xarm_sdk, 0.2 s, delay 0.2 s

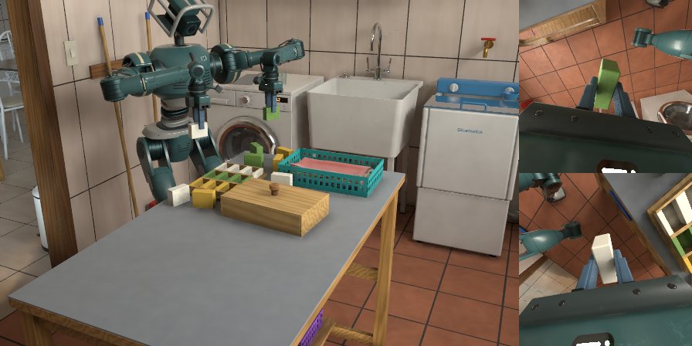R 403 -131 152, 0 0 -100, 100 -2 0, 27. L 364 238 151, 1 0 -100, -100 1 -1, 27. Base. Camera 2145 -1074 693, -77 54 -35, 58 82 -1
right.set_servo_cartesian([403.0, -131.1, 151.8, 180.0, 0.3, 89.0])
right.set_gripper_position(212)
left.set_servo_cartesian([363.8, 237.9, 151.3, -179.5, 0.0, -90.8])
left.set_gripper_position(212)
base.move(0.0, 0.0, 0.0)

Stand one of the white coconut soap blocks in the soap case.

right.set_servo_cartesian([403.0, -131.0, 152.1, 180.0, 0.3, 89.0])
right.set_gripper_position(0)
left.set_servo_cartesian([363.5, 237.8, 151.5, -179.5, 0.0, -90.8])
left.set_gripper_position(1)
base.move(16.6, -36.2, 2.1)
